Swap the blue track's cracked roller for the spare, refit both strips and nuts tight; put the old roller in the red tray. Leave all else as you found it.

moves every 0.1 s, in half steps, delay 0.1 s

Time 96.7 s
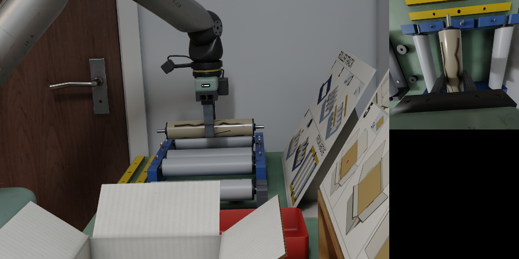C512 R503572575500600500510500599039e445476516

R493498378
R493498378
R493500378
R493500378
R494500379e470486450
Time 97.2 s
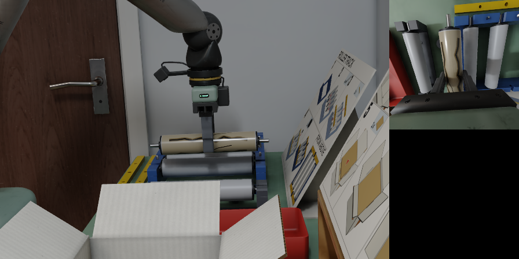C512 R501571541500600500510500600039e433468501

R494498379
R493498378500498500500
R492498380
R493500378
R494500381
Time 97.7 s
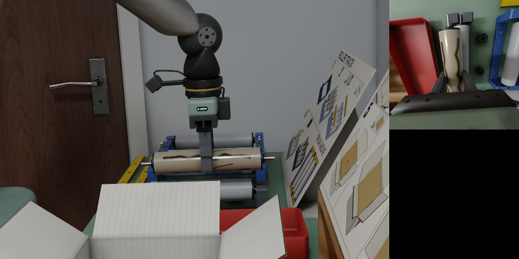C512 R499571507500600501509499600039e425465488

R493498384
R494498406
R496500434e494506473
R498500466
hold
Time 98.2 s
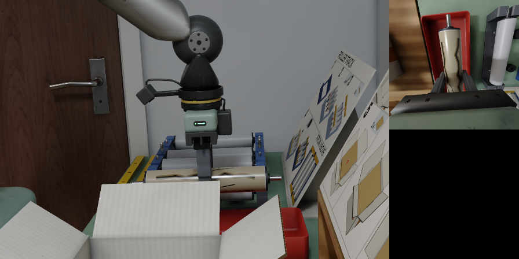C512 R498572480500600501509499600039e421465479

hold
R500498500500498500500
hold
R500512500
R499538502
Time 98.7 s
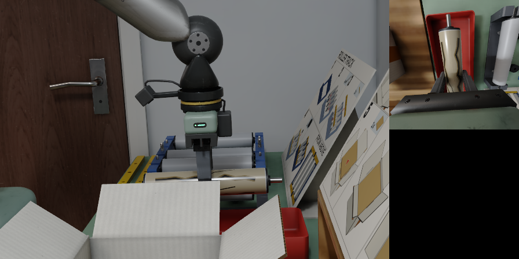C512 R498571478500600500508500600039e420465479

R499560502
R500572500
R500570500
R498558499
R498538499
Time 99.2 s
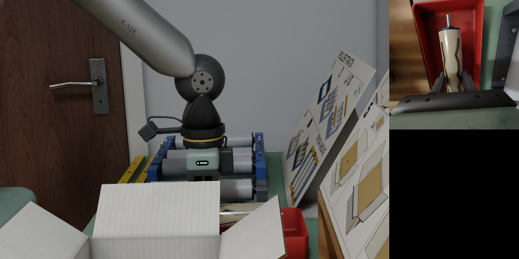C512 R498588478500600501508500600039e428471475

R500526500
R502514501
R500504500
R498502499
hold
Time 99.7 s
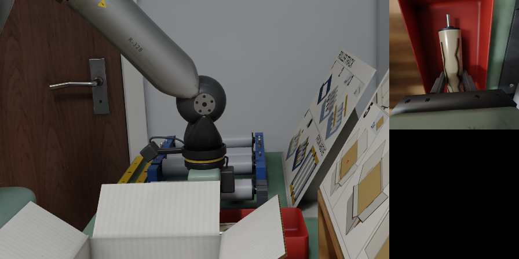C512 R498594478500600500508500600039e432473474

hold
R498504499500500500521
hold
R500502500
hold
R500484500
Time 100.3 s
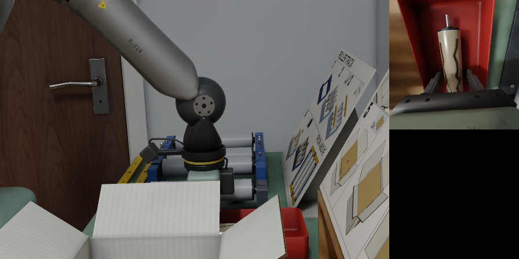C512 R498595478500600500508500600060e432474474

R500458500
R500434500e466476508
R500420500e458472512
R500422515e463472524
R499438544e473476533
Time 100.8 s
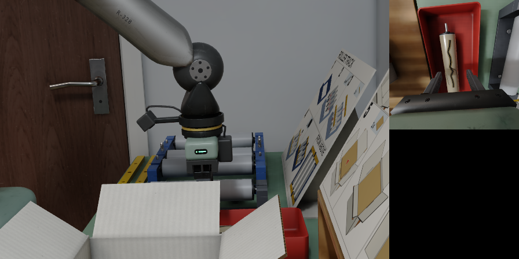C512 R497579478500600500508500600060e425468476

R497464575499502502500e487484536
R496490597e503490537
R497506610500502500500e513494538
R496510612500504500500e516498536
R496510599
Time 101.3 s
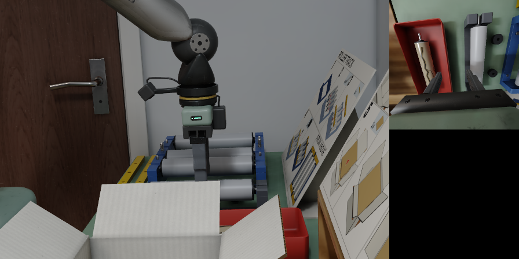C512 R497573503500600500510500600060e423464486

R497510577
R498506547
R498502520
hold
hold
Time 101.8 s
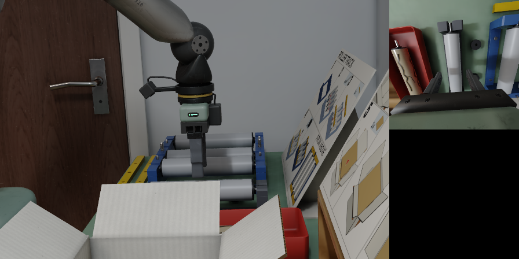C512 R496575517500600500510500599060e426465492

hold
R502522501
R502544501
R502552501
R500544500
R500532500
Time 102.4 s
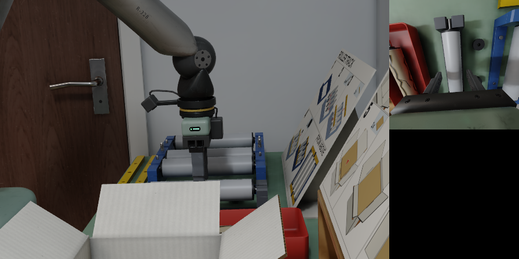C512 R496583517500600500510500599060e431467492

R500518500
R499508502
R500502500
hold
R500500500500500500460
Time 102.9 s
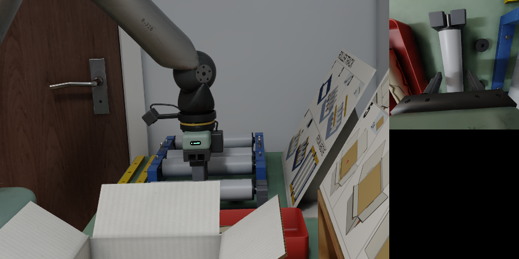C512 R496588517500600500510500599060e433469491

R500500500500500500460
R500500500500500500460
R500498500500500500490
R500498500500500500490
R500500500500500500490
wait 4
R500482500
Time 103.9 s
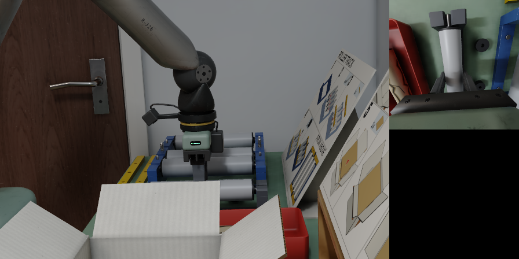C512 R496588517500600500510500599039e433469491

R499462502
R501438509
R503426524
R507442559e488490519
R512466594e515504526
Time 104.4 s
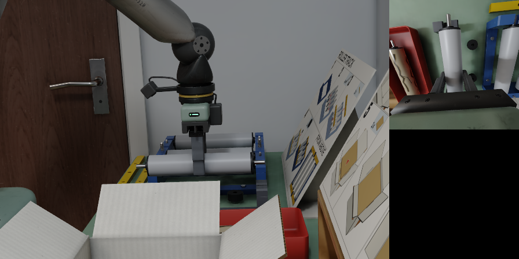C512 R496574522500600500510500599039e427465494

R514486614500500500500e531512535
R512494619e539518542
R512498619e542522547
R512498619e541526551
R512496621e542530553
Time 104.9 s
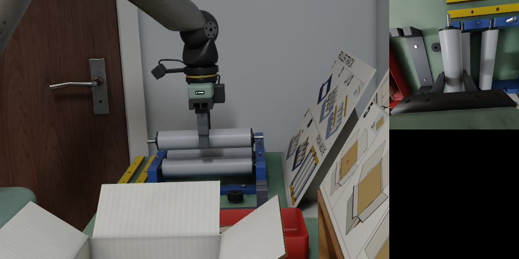C512 R500571553499600500511501599039e435469504

R512496619
R513498617
R514502616
R511518604
R509536585
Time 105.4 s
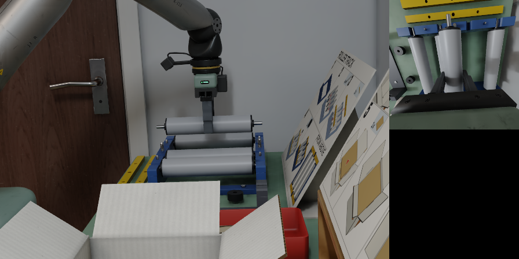C512 R503571586499600500510500599039e446479521

R505548550
R501550515
R501530498
R501508498
hold
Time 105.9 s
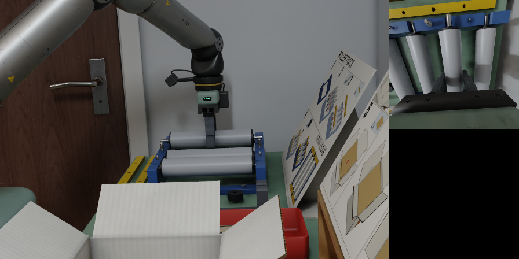C512 R504582595500600500510500599039e452487530

R500500500
hold
R498506499
R498512499
R500516500
R500516500e509510497
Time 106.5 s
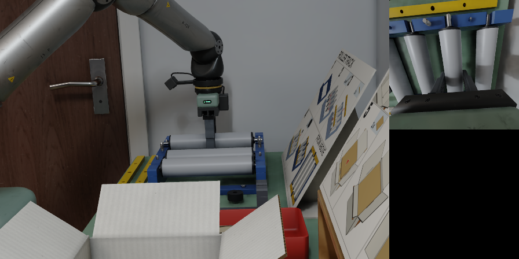C512 R504584595500600500510500599039e452488530

R500520500
R500520500
R500512500
hold
hold
R500502500500500500521
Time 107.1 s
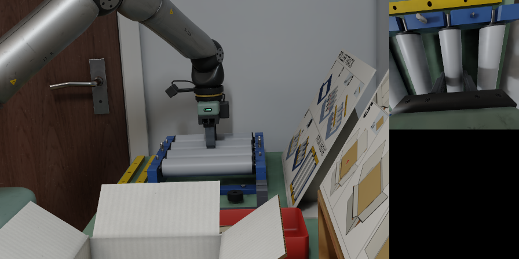C512 R504588595500600500510500599039e454490530

hold
hold
hold
R500484500
R500454500
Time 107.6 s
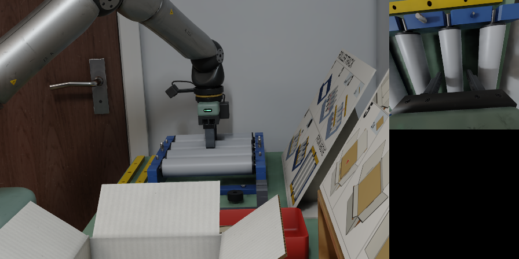C512 R504588595500600500510500599060e454490530

R490430499500488500500
R472424495500468500500
R448438492500440500469
R423466490500412500500
R409486488500396500500e474466456
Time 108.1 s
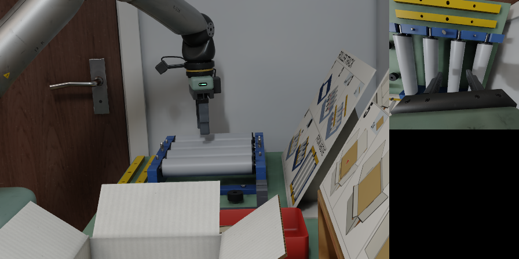C512 R498572594500600500485500599045e448481526

R404494486500390500500e478472455
R404500486500390500500e479476462
R405506489497392501500e483484467
R421526490497410501500e498498479
R452556493499444502500
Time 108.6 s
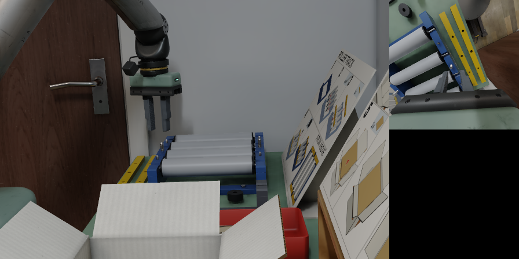C512 R472570591500600500407500537029e441473515

R478572497501474503500
R492570499500492500500
R497550501
R499522502500500500500
hold
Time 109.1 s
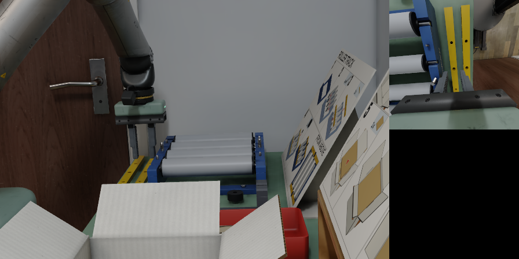C512 R465587590500600500401500511029e446478517

hold
hold
R500518500
R500536500
R500538500
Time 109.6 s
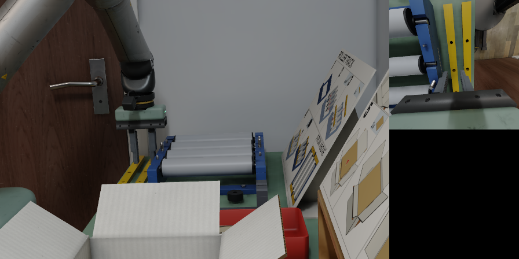C512 R465590590500600500401500511029e447479517

R501532498
R500522500
R500514500
R500506500
hold
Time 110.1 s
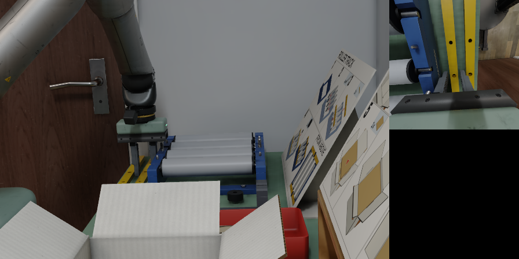C512 R465596590500600500401500511029e450482520

R500500500
R500500500500500500471
hold
hold
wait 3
R500470500e494490486
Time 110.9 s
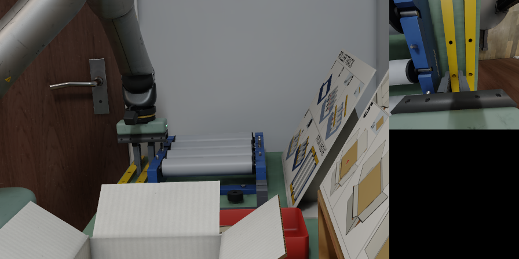C512 R465597590500600500401500511018e450482520

R500436500
R501416498
R504412499
R526418498
R545438496
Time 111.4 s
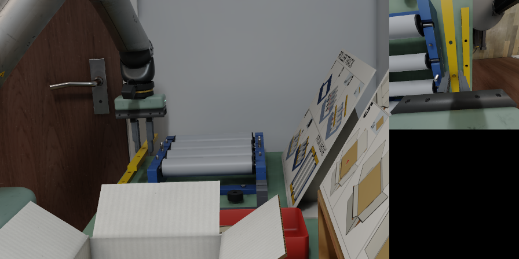C512 R465580590500600500401500511018e444475515

R548482494
R537518495
R521520498
R506506500
hold
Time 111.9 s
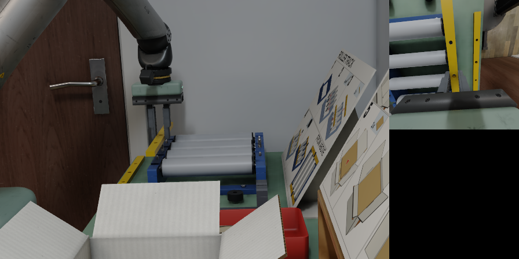C512 R475575589500600500401500511018e446477513

hold
R500508500e508508496
R500514500
R500518500
R500518500
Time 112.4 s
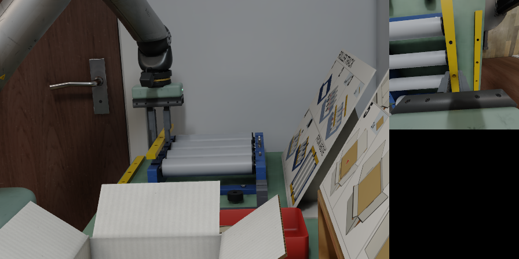C512 R475577588500600500401500511018e447478513

R500522500
R500524500
R500514500
R500504500
hold
